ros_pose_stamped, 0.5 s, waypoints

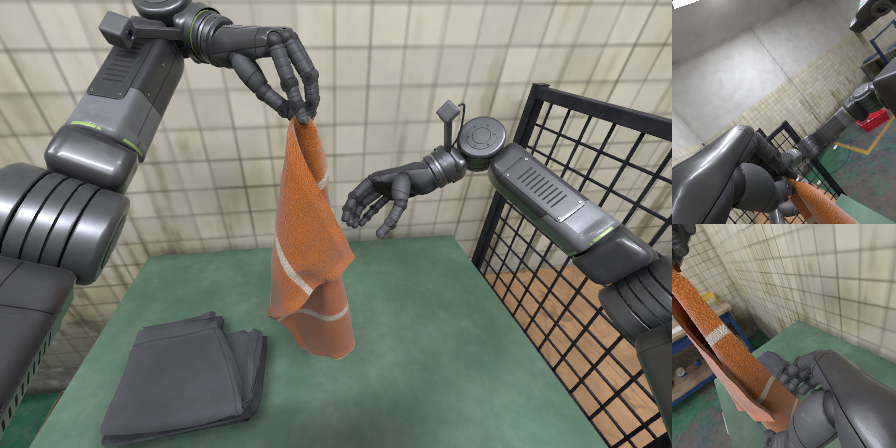R 484 -100 1221, -55 58 -60, 77 63 -11, 58, tips 15 11 124, 21 84 126, 4 83 125, -13 84 122, -27 83 110. L 469 -3 1404, -29 -50 -82, 41 71 -57, 0, tips 13 -41 124, 22 -52 126, 3 -48 126, -12 -47 122, -27 -48 109. Base. Head -6 34. Camera 82 -10 1501, 82 -8 -57, -10 -99 0
right_pose: {position: {x: 0.4838, y: -0.1002, z: 1.2207}, orientation: {x: -0.405, y: -0.798, z: -0.148, w: 0.421}}
right_gripper: {position: 0.0577}
right_thumb: {thumb_x: 0.0151, thumb_y: 0.0107, thumb_z: 0.1244}
right_index: {index_x: 0.0211, index_y: 0.0836, index_z: 0.1255}
right_middle: {middle_x: 0.0042, middle_y: 0.0833, middle_z: 0.1251}
right_ring: {ring_x: -0.0127, ring_y: 0.0840, ring_z: 0.1217}
right_little: {little_x: -0.0270, little_y: 0.0831, little_z: 0.1105}
left_pose: {position: {x: 0.4689, y: -0.0034, z: 1.4041}, orientation: {x: -0.247, y: -0.921, z: 0.291, w: 0.080}}
left_gripper: {position: 0.0000}
left_thumb: {thumb_x: 0.0131, thumb_y: -0.0406, thumb_z: 0.1242}
left_index: {index_x: 0.0222, index_y: -0.0518, index_z: 0.1261}
left_middle: {middle_x: 0.0027, middle_y: -0.0485, middle_z: 0.1259}
left_ring: {ring_x: -0.0124, ring_y: -0.0468, ring_z: 0.1218}
left_little: {little_x: -0.0271, little_y: -0.0485, little_z: 0.1094}
base: {forward: 0.0000, left: 0.0000, turn_left: 0.000}
head: {pan: -0.101, tilt: 0.601}

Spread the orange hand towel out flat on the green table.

right_pose: {position: {x: 0.4658, y: -0.0822, z: 1.2009}, orientation: {x: -0.405, y: -0.798, z: -0.147, w: 0.421}}
right_gripper: {position: 0.0360}
right_thumb: {thumb_x: 0.0153, thumb_y: 0.0233, thumb_z: 0.1238}
right_index: {index_x: 0.0210, index_y: 0.0717, index_z: 0.1250}
right_middle: {middle_x: 0.0042, middle_y: 0.0733, middle_z: 0.1246}
right_ring: {ring_x: -0.0127, ring_y: 0.0741, ring_z: 0.1217}
right_little: {little_x: -0.0272, little_y: 0.0759, little_z: 0.1096}
left_pose: {position: {x: 0.4687, y: -0.0032, z: 1.4041}, orientation: {x: -0.248, y: -0.921, z: 0.291, w: 0.080}}
left_thumb: {thumb_x: 0.0208, thumb_y: -0.0782, thumb_z: 0.1024}
left_index: {index_x: 0.0180, index_y: -0.0259, index_z: 0.1136}
left_middle: {middle_x: 0.0056, middle_y: -0.0367, middle_z: 0.1190}
left_little: {little_x: -0.0270, little_y: -0.0484, little_z: 0.1094}
base: {forward: 0.0000, left: 0.0001, turn_left: 0.000}
